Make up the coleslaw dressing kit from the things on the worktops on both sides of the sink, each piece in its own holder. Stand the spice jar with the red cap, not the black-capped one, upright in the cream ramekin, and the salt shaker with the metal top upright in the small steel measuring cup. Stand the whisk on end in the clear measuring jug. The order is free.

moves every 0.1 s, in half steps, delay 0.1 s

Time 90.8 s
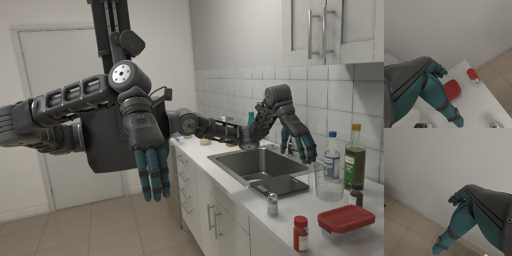C512 R481551376500600500532500405096t515488623i521606624m504606625r487607622e387525421 L582576466500600500468500595096t515512623i521394624m504394625r487393622e562584559

hold
B501500504
B503500515
B506500530
B509500544
B512499556
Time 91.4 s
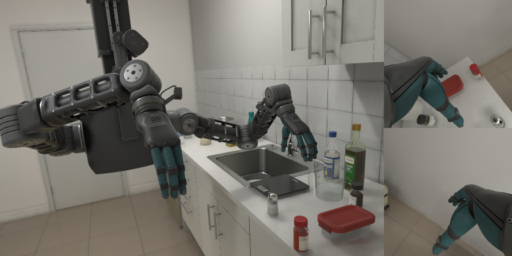C512 R491551378500600500538500408096t515488623i521606624m504606625r487607622e392525418 L586576474500600500462500592096t515512623i521394624m504394625r487393622e561584564

B514499565
B515498570
B515497573
B515497572
B514496567
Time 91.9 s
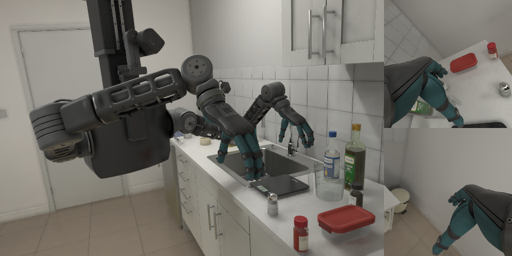C512 R528551390500600500560500420096t515488623i521606624m504606625r487607622e421525406 L596576508500600499440501580096t515512623i521394624m504394625r487393622e550584588

B512496559
B509496549
B507497537
B504498522
hold
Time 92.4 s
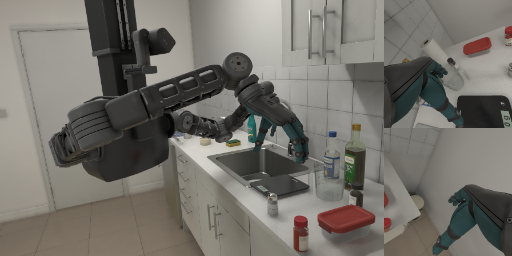C512 R552551405500600500574500433096t515488623i521606624m504606625r487607622e446525400 L597576533500600499426500567096t515512623i521394624m504394625r487393622e535584605

hold
hold
hold
hold
R512516514500496500500t500502501i500498501m500498500r500498500 L487508478t500498501i500502501m500502500r500502500
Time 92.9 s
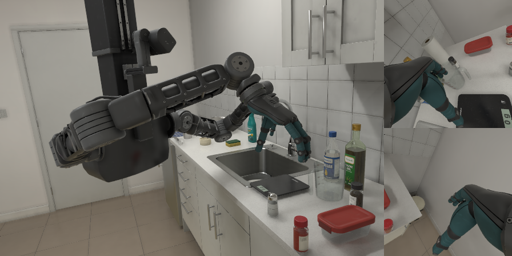C512 R552551406501600500574499433096t515488623i521606624m504606625r487607622e447525400 L597576534500600500426500567096t515512623i521394624m504394625r487393622e534584606

R526534530500494500500t500512501i500488501m500488500r500488500 L475516454500502500500t500489501i500512501m500512500r500512500
R538552544500490500500t500511501 L464524432r500512500
R545562550500488500500t500509501i500489500m500488500r500489500 L456528418500502500500t500486500i500512500m500512500r500512500
R547572552500486500500t500504500i500496500m500495500 L451532413500504500500t500496501i500501500m500501500
R545576552500486500500t500505500m500499500r500497500 L451536411498504500500t500480501i500510501m500506500r500507500e520452501
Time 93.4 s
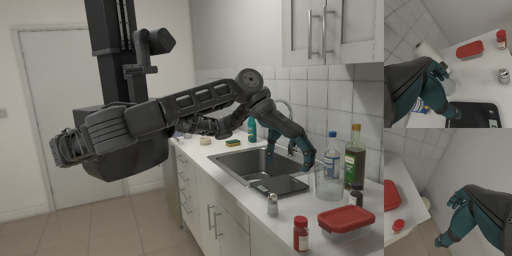C512 R561563415500600500579500439078t515499625i521592625m504593625r488594622e454530403 L588582518500600500427500568076t515498624i521408625m504407625r488407622e536581605

R541582547500486500500t500516501i500493501m500497500 L453540412498504500500t500496500i500504500m500505500e526428500
R538580544500486500500t500503500i500498500m500498500r500499500 L455542416498504500500t500500499i500503500m500505500r500503500e528396500
R529568533500488498500t500511500i500493500m500494500 L464538434t500501499i500500499m500503500
R521554523500490498500t500493499i500503499m500501500 L473534451498502502500t500503500i500499500m500501500e514346488
R515550519500492500500m500501500 L476532458500502502500t500501500e510350473
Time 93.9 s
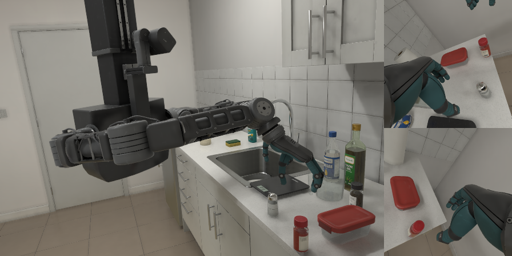C512 R571583426500600500586500449062t515510625i521586626m504589625r488592622e462539409 L577592498501600500428500570065t515492625i521413626m504412625r488412622e543557605

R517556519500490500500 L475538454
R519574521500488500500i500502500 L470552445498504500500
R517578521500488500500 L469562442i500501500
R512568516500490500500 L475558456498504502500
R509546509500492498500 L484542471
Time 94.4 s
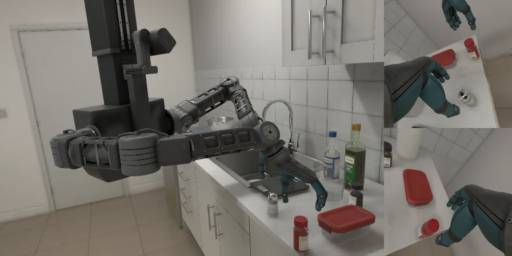C512 R575601432499600500591500458073t515503624i521591625m504591625r488592622e466548412 L570605485500600501430500572067t515494625i521412626m504412625r488412622e548527590

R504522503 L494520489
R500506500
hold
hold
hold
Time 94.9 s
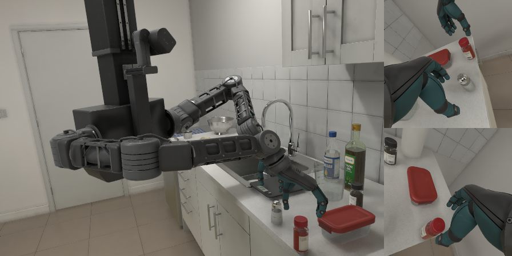C512 R576605433500600500592500461073t515503624i521591625m504591625r488592622e466551413 L568609482500600500431500572067t515494625i521413626m504412625r488412622e551525585

hold
hold
R500500502500492500500 L501500482500506500500
R499500504500482500500 L500500462500512500500
R499502504500474500500 L501500443500516500500
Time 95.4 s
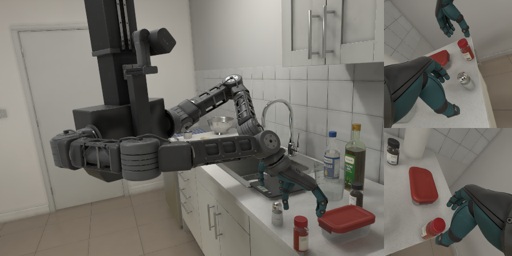C512 R576605433500600500593500464073t515503624i521591625m504591625r488592622e466551413 L568609480500600500433500574067t515494625i521413626m504412625r488412622e551525583

R497502506500468500500 L502502436500518500500
R497502508500472500500 L501502443500518500500
R497500504502480500500 L498500459500514500500
R499500504502488500500 L499500480
L501500494
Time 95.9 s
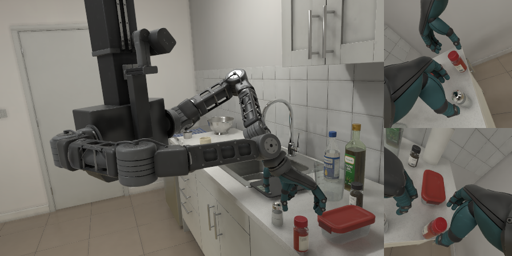C512 R575605434500600500599500485073t515503624i521591625m504591625r488592622e464553410 L568609466500600500444500583067t515494625i521413626m504412625r488412622e554519568

hold
L500500500
R500504500t500505500i500495500m500495500r500495500 L500504500t500496500i500503500m500505500r500505500
R500522500 L498524500
R500540500t500505500i500495500m500495500r500495500 L498546500t500496500i500504500m500505500r500505500
R498554500t500505500i500495500m500495500r500495500 L498556500t500496500i500504500m500505500r500505500
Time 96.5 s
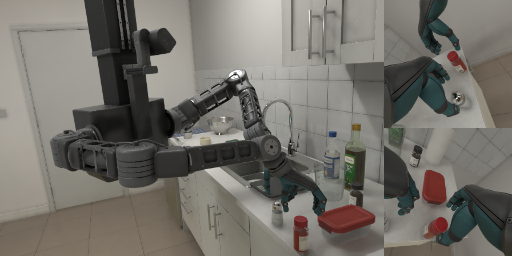C512 R576607434500600500599500487066t515506624i521587625m504587625r488588622e464554410 L568612466500600500444500583062t515492625i521415626m504416625r488415622e555519566

R500556498t500505500i500495500m500495500r500495500 L498550500t500496500i500504500m500505500r500505500
R500554500i500495500m500495500r500495500 L500530502t500496500i500504500m500505500r500505500
R500544500t500504500i500495500m500495500r500495500 L500510502t500496500i500505500m500505500r500505500
R500526500t500504500i500495500m500495500r500495500 Lt500496500i500505500m500505500r500505500
Rt500504500i500495500m500495500r500495500 L500500500t500496500i500505500m500505500r500505500
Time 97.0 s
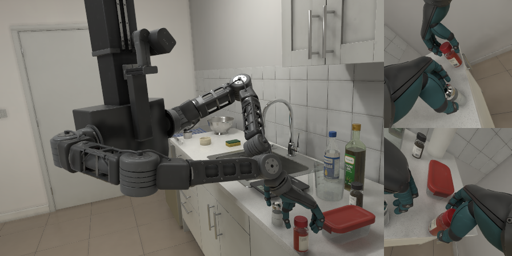C512 R575620434500600500599500487054t515512624i521581625m504581625r488582622e465561411 L568622466500600500444500583051t515487625i521420626m504422625r488422622e558525563

Rt500504500i500495500m500495500r500495500 Lt500496500i500506500m500505500r500505500
Rt500504500i500495500m500495500r500495500 Lt500496500i500506500m500505500r500505500
Rt500504500i500495500m500495500r500495500 Lt500495500i500506500m500505500r500505500
Rt500504500i500495500m500495500r500495500 Lt500495500i500506500m500505500r500505500
Rt500504500i500495500m500498500r500495500 Lt500495500i500506500m500505500r500505500
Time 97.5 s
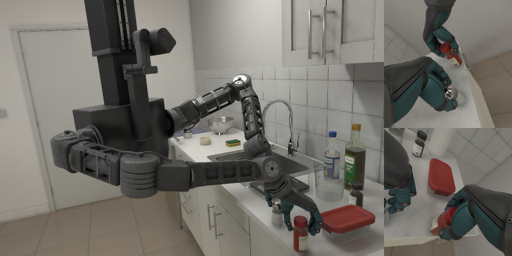C512 R576622434500600500599500487040t515518624i521572625m504573626r488573622e465561411 L568622466500600500444500583036t515481625i521429626m504430625r488430622e558525563

Rt500499500i500495500m500500499r500495500 Lt500495500i500507500m500505500r500505500
Rt500505499i500498499m500498499r500495500 Lt500499500i500507500m500501500r500505500
Rt501515497i500493498m500495498 Lt500493499i500504499m500502499r500505500
Rt502525494i500489497m500492498 Lt501483496i500508497m500504498
R500496500t501519496i500491498m500494499 L500498500t502475492i499511495m500506497
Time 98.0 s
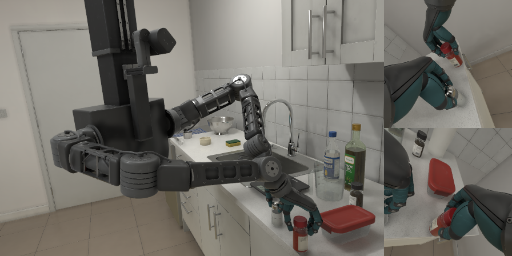C512 R576622434500600500599500487037t515519624i521569625m504571625r488566622e465561411 L568621466500600500444500583029t515478625i521436626m504434626r488438622e558525563

R500480500500502500500i499490498m500493499r500499500 L500482500500504500500t502481495i499510497m500505498
R500458500500504500500m500492498 L500462498500508500500t501481495i499512497m500508498r500502500
R499432496500504500500t500518496i499489497 L502440502500512500500i500514496
R494418489500506500500t501520496i500488497m501492497 L503426509500516500500t501481495m501509497
R482420473500508500500t501522495i500487497m501491497 L504424525500520500500t501478494i499515495m501509497e471474554
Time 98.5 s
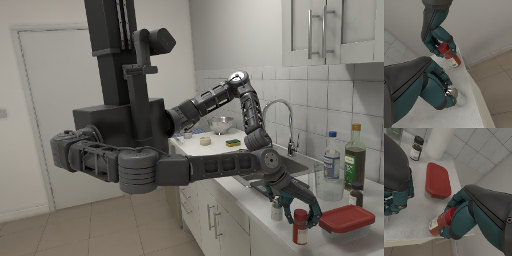C512 R575614434500600500599500485035t516521624i521570625m504571626r488565622e464557410 L568614466500600500449500586026t515475624i521434626m504434626r488441622e555520566

R470434459500508500500t501525494i500486496m501490497 L508432542500522500500t502475492i499516494m501510496
R458458445500508502500 L509452558500520500500t502474492
R453478440500506502500 L508472564500520500500
R460490447500504500500i499486496 L507490558500516500500
R470496461 L506496541500510500500
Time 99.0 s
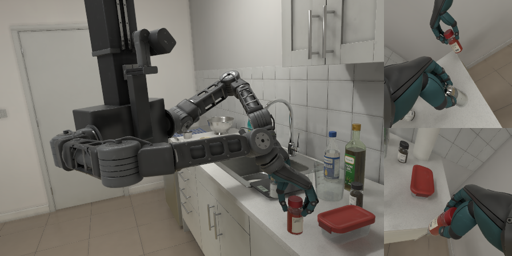C512 R566599422500600500598500478034t516521624i522569625m504571626r488565622e455549400 L570599478500600500465500594026t515475624i522436625m504434626r488441622e548522586

R485500479500502500500 L505500521
R497500493 L501500506
hold
hold
hold
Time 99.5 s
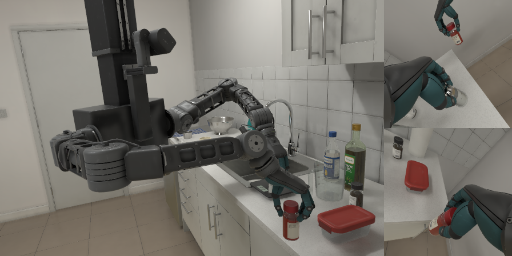C512 R562599417500600500597500477034t515521624i522569625m504571626r488565622e451549396 L571599484500600499469500595026t515475624i522436625m504434626r488441622e547528593

B498502501
B494504503
B490505505
B486507506
L500500500 B482510508
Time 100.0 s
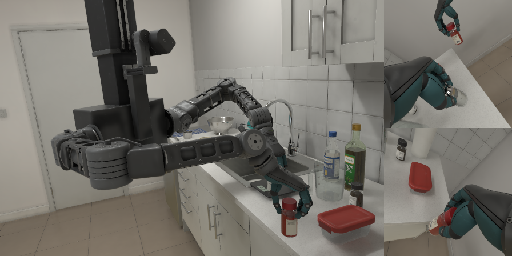C512 R562599422500600500598500478034t515521624i522569625m504571626r488565622e451549399 L570599488500600500468500595026t515475624i522436625m504434626r488441622e545528596

B478513511
Lt503473491i498515495 B474516513
B470518514
B466520516
B464522518
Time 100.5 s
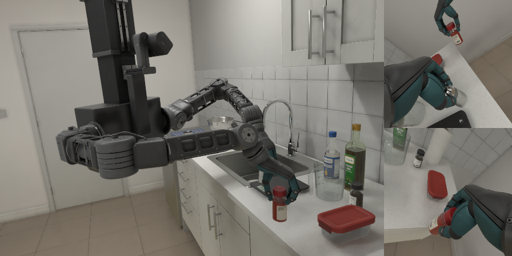C512 R562599442500600500598500482034t515521624i522569625m504571626r488565622e451549413 L566599510500600500464500593026t515475624i521435625m504434626r488441622e537528615

B461525519
B458528521
B455531522
B452533523
B450536525
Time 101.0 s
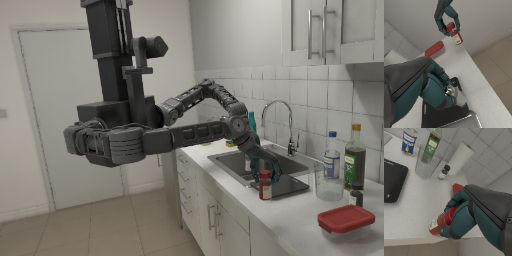C512 R559599479500600500599500490034t515521624i522569625m504571626r488565622e452549440 L559599546500600500457500590025t516475624i521435625m504434626r488441622e522528647

B449539526
B448541527
B447543527
B447546528
B446548529
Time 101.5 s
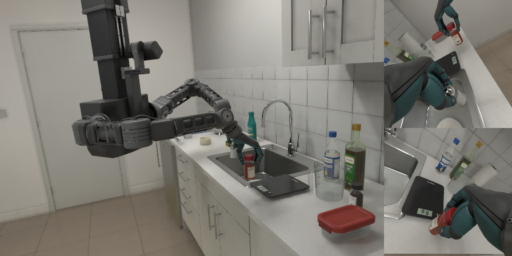C512 R554599527500600500600500500034t515521624i522569625m504571626r488565622e451549477 L547599594500600500448500586025t516475624i521435625m504434626r488441622e501528690

B446550530
B447552530
B447554530
B448555530
B450556530
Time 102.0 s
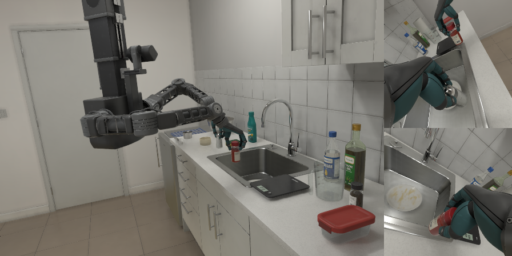C512 R548599582500600500599500511034t515521624i522569625m504571626r488565622e450549520 L533599648500600500439500579025t516475624i521435625m504434626r488441622e476528738

B452557529
B453557529
B455557529
B458557529
B460556528
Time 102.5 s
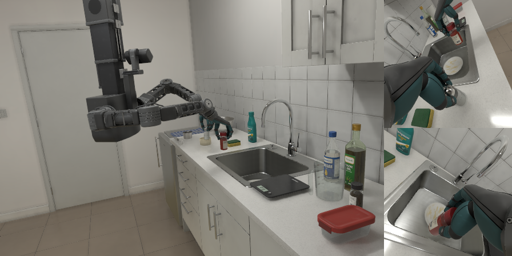C512 R539599637500600500598500522034t515521624i522569625m504571626r488565622e448549565 L517599701500600500430500572025t516475624i521435625m504434626r488441622e450528784

B462555527
B465554525
Rt502525493m500489496 B468552524
B471549523
B473547523
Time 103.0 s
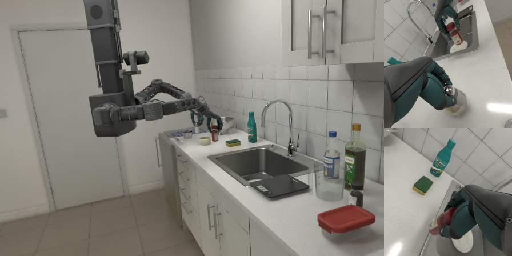C512 R530599686500600500595500531034t516521624i521569625m504571625r488565622e446549605 L502599747500600500424500565025t516475624i521435625m504434626r488441622e426528824

B475544521
B478541519
B481538518
B483535516
B485532514
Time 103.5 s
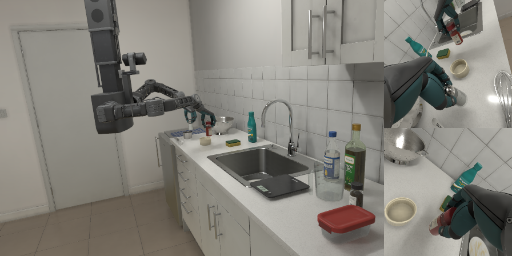C512 R522599722500600500592500538034t516521624i521569625m504571625r488565622e444549637 L489599781500600500419500559025t516475624i521435625m504434626r488441622e407528853

B487528512
B490523511
B492519509
B494514507
B495510505
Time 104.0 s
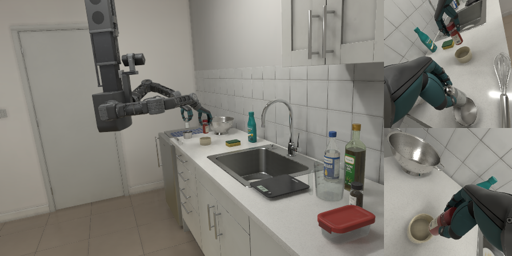C512 R518599741500600500591500542034t516521624i521569625m504571625r488565622e443549655 L483599799500600500417500556025t516475624i521435625m504434626r488441622e396528870

B497506503
Lt502474492m500511496
hold
hold
hold
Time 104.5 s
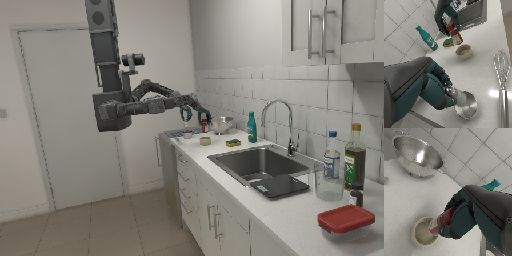C512 R517599745500600500590500543034t516521624i521569625m504571625r488565622e443549659 L481599803500600500416500555025t515475624i521435625m504434626r488441622e394528873

hold
hold
Rt500524493i499486496m501489496
hold
hold
R499518506 L502520502
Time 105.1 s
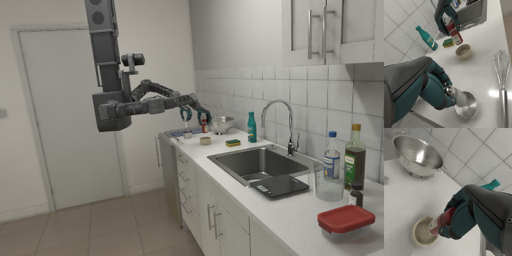C512 R516599745500600500590500543034t516521624i521569625m504571625r488565622e443549659 L481599803500600500416500555025t515475624i521435625m503434626r488441622e394528873

R496540512 L503544505
R494564509 L503566505
R497574506 L502576502
R500568502 L500568500
R500550500 L500552500
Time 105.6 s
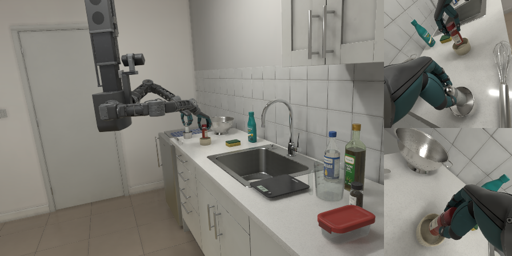C512 R516611747500600500590500543034t515521624i521569625m504571625r488565622e443554661 L482612803500600500416500555025t515475624i521435625m503434626r488441622e398529872

R500534500 L502536502
R502524500 L502524500
R502512500 L500510500
hold
R498502498
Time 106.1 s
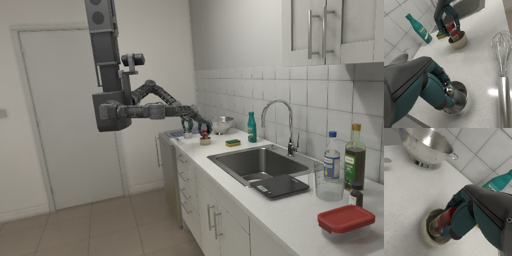C512 R516620747500600500590500543034t515520624i521569625m504571625r488565622e443559661 L482621803500600500417500555025t515475624i521435625m503434626r488441622e402530870

hold
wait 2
Rt501519496i499490498m500492497 L500504500t500480495i500512497m501508497
Rt500506499i500497499m500497499 Lt500493499i500504499m500503499
Rt500499500i500501500m500501500r500501500 Lt500501500i500499500m500499500r500499500
Rt500497500i500503500m500503500r500504500 Lt500503500i499497500m500497500r500496500
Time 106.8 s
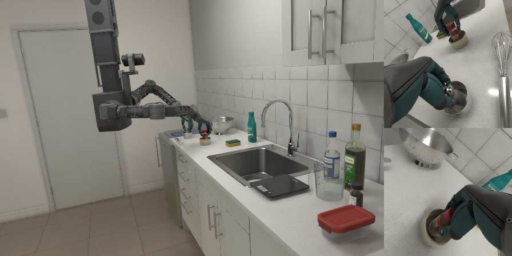C512 R516620747500600500590500543035t516520624i521569625m504571625r488565622e443559661 L482621803500600500417500555026t515476625i521435626m504434625r488441622e402530870

Rt500495500i500505500m500505500r500506500 Lt500504500i500495500m500495500r500494500
Rt500492500i500511500m500510500r500512500 Lt500510500i500487500m500487500r500487500
Rt500495500i500509500m500507500r500513500 Lt500508500m500489500r500489500
Rt500498500 L500498500t500504500i500493500m500494500r500488500
Ri500501500 Lr500492500
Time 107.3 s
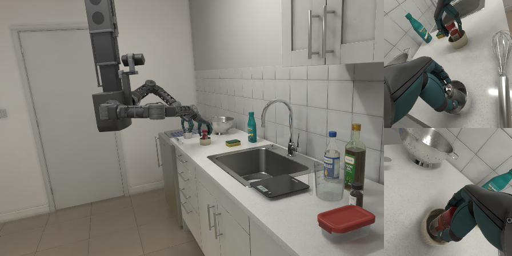C512 R516620747500600500590500543052t515512624i521579625m504580625r488576622e443559661 L482621803500600500417500555046t515484625i521423626m503423626r488430622e402530870

hold
R500496500 L500498500t500499500
R500472500 L500484500
R500444500 L500466500
R500416502 L500444500
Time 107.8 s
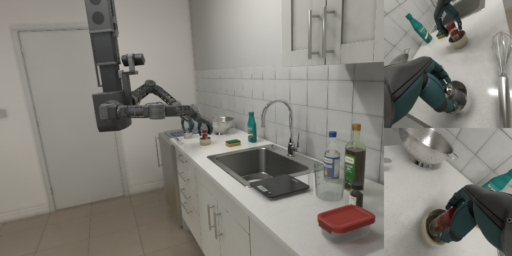C512 R516618747500600500590500543053t515513624i521580625m504581625r488581622e443558661 L482620804500600500416500555047t515484625i521422626m503422626r488422622e402530871

R493402507 L500432502
R468418525 L494430511500502500500
R443448544500502500500 L489436519502508500500
R422486559 L482450522502516500500
R417512564500502502500 L482464524500524500500
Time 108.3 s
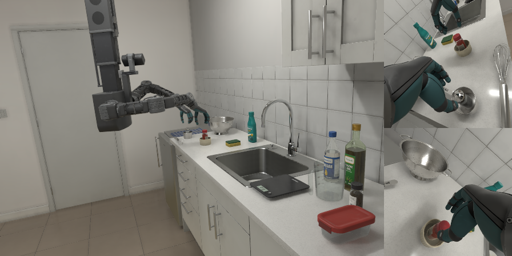C512 R511598751500600500590499543053t515513624i521580625m504581625r488581622e443547661 L481605805500600500417500556047t515484625i521422626m503422626r488422622e393531874

R415528566500502502500 L482472527500528500500
R413528565500502500500 L479476529500528500500
R413530563500502500500 L477478531500528500500
R415534564500502500500 L477478533500528500500
R417538562500502500500 L476478535500528500500
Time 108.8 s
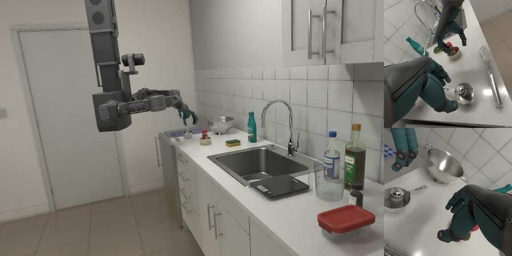C512 R486603770500600500591500541053t515513624i521580625m504581625r488581622e444547670 L475595813501600500434500575047t515484625i521422626m503422626r488422622e384551880

R419542562500502500500e501524559 L474480534502526500500
R422548561500504500500e499556559 L476482535502526500500e497528495
R427554555e494586554 L477482533502524502500e499528496
R442548546e489592543 L482484527500518502500e499526496
R459538530500502500500e488564535 L487488516500514500500
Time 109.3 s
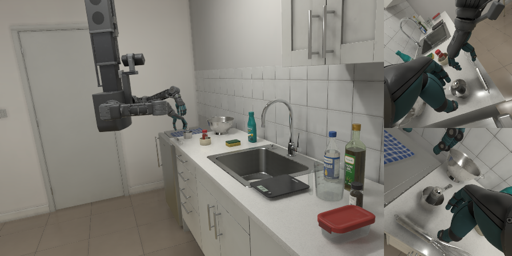C512 R465615786500600500592499538053t515513624i521580625m504581625r488581622e444559684 L468589822500600500455500589047t515484625i521422626m503422626r488422622e382569879

R479522515e493530519
hold
hold
L500500500
R500504500t500506500i500495500m500495500r500495500
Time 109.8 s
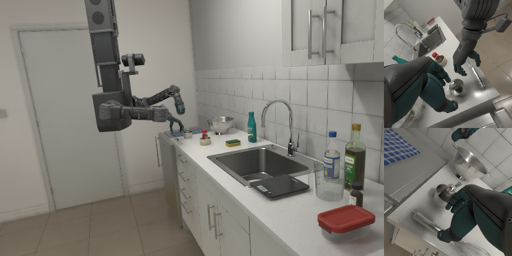C512 R459621790500600500593499537053t515513624i521580625m504581625r488581622e442567689 L467588824500600500460500592047t515484625i521422626m503422626r488422622e382571878

R498522500500498500500e495528495
R496542497i500495500r500495500e490548496
R494548497t500504500i500495500m500496500r500495500e490542496
R496544497t500504500i500495500m500496500r500495500e492530499
R500540500500498500500i500495500m500496500r500495500e490534498
